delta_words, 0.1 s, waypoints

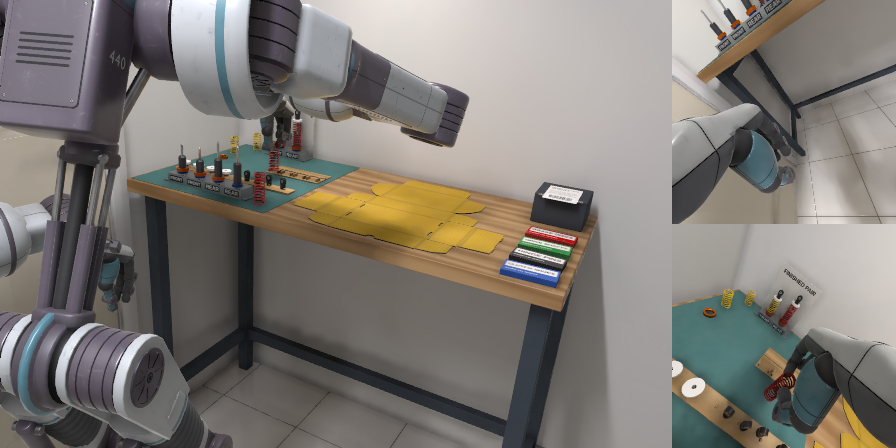R -137 394 1527, 1 100 0, 37 -1 93, 10, tips 24 36 133, 27 78 135, 9 54 81. L -442 645 1131, 0 100 0, -19 0 -98, 20, tips 22 -38 153, 30 -78 154, 6 -78 154. Base. Camera 1333, 2 36 93, 100 -6 0

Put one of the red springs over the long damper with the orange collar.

R left 11 up 61 near 9 cw 1 close 3t500501499i501496498m500500500 L up 1 tipaway 0 open 1t500500500i500499500m500500500 B500500500
